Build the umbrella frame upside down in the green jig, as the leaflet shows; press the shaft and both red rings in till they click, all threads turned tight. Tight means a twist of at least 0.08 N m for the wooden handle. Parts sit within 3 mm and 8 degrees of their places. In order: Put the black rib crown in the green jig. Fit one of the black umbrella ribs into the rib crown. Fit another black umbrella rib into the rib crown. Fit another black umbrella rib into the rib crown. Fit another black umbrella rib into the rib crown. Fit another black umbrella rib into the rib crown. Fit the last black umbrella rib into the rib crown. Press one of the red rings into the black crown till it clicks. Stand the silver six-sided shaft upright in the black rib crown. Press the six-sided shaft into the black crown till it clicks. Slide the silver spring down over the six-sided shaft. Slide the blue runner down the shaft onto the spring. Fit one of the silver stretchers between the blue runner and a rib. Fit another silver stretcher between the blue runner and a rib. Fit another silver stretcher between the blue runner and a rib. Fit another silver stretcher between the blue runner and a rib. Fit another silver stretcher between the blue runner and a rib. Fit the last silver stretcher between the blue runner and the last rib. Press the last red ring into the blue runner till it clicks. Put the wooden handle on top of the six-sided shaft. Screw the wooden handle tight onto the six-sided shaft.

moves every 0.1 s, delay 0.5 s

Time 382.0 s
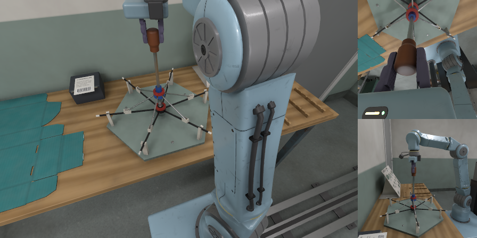C549 R486556370500600499600500498031e519522297

R503500503500480500500
R500501507500462499500
R498501509501452499500
R496500508500451500500
R495500507500450500500
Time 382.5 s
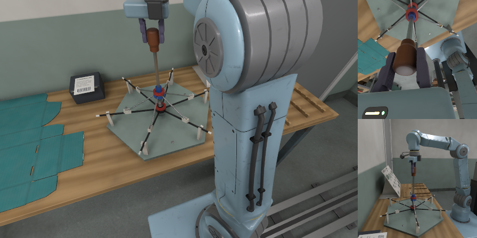C549 R487556370500600499600500498042e519521297

R493500507500450500500
R492500504500449500500
R491500503500448500500
R491500501500447500500
R491500500500447500500
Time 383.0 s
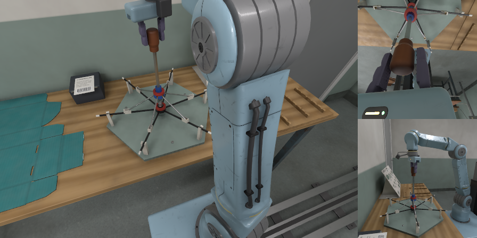C549 R486556374500600500569500573041e518523301

R491500498500447500500
R491500496500447499500
R492500494500447499500
R494500493500448500500
R496500492500447500500
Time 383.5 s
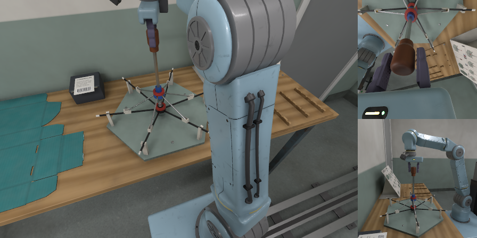C549 R481556375500600500478500598041e517524304

R497500491500447500500
R498500490500447500500
R500500490500447500500
R503500491500448500500
R504500492500449500500
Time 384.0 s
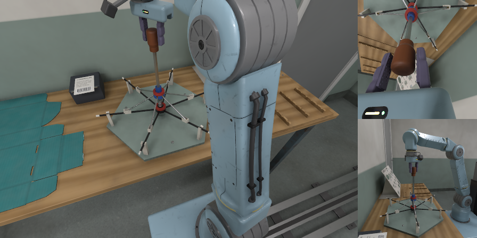C549 R477556372500600500406500535041e518523304

R505500493500450500500
R507500494500451500500
R508499495500452500500
R508500497500452500500
R508500498500452500500
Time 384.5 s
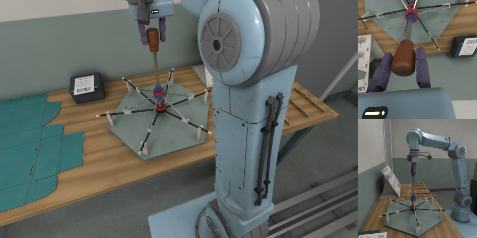C549 R478556367500600500419500442041e522522300

R509500500500452500500
R509499501501452500500
R508500503500452500500
R507500504500452500500
R506501507500452500500
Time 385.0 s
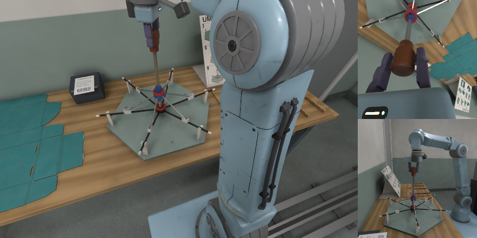C549 R482556365500600499496499400041e525521297

R506500507500452500500
R502500507500462500487
R499500504500481500500
R496500500500506500500
R496500497500530500500
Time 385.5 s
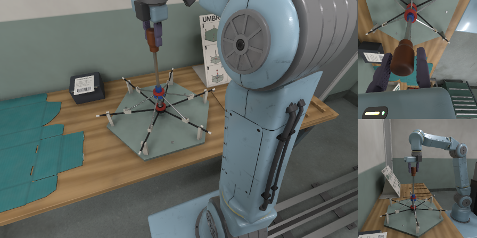C549 R486556367500600500575500434041e526521297

R496500495500543500500
R496500495500548500500
R495500496500549500496
R494500497500548500500
R493500498500548500500
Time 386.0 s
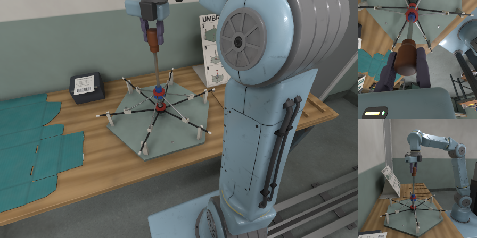C549 R486556368500600500584500446032e526521299

R493500500500548500500
R493500501500548500500
R493500502500549499500
R494500503500550499500
R494500504500551500500
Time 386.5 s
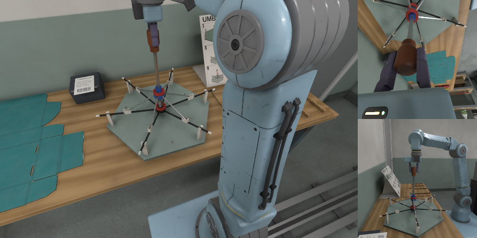C549 R483556366500600500510500401031e525521298

R495500505500551500500
R496500506500551500500e498502508
R498500507500550500500
R500500508500550500500
R500500508500552500500
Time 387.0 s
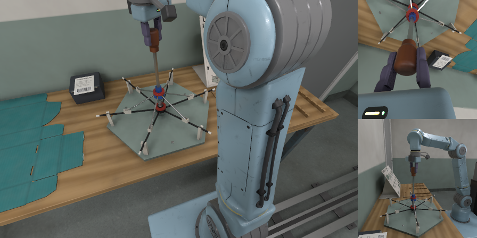C549 R479556367500600500427500432031e522522300

R502500507500553500500
R504500507500553500500
R505500506500553499500
R506500505500553499500
R507500504500554500500
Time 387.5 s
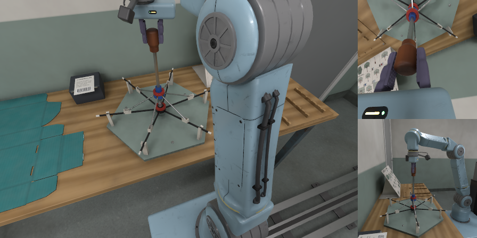C549 R478556371500600500402500520031e520523303

R507500502500554500500
R507500501500553500500
R507500499500552500500
R508500498500552500500
R507500497500552500500
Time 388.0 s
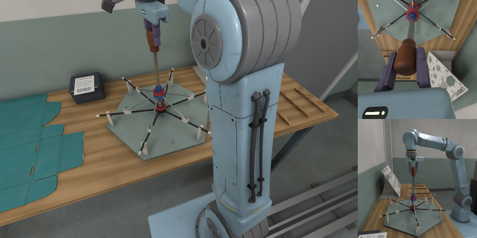C549 R481556374500600500473500596031e519523304

R506500496500551500500
R505500495500551500500
R504500494500550500500
R502500493500549499500
R501500493500545499500
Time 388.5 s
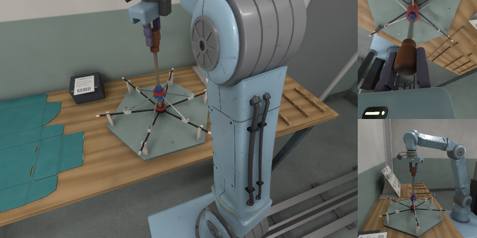C549 R485556374500600500557500582031e519523301

R500500496500528500500
R500500499500510500500
R500500500
hold
R501500500500500500510
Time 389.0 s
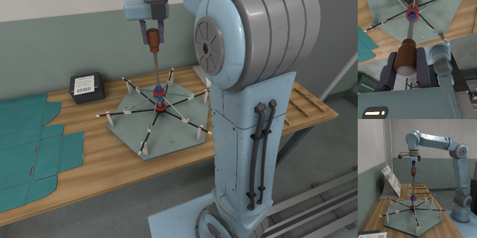C549 R486556370500600500600500505031e519521297

R502500500
R504500500500497500500
R503500503500480499500
R501500507500462499500
R498500509500452500500
R497500508500450500500
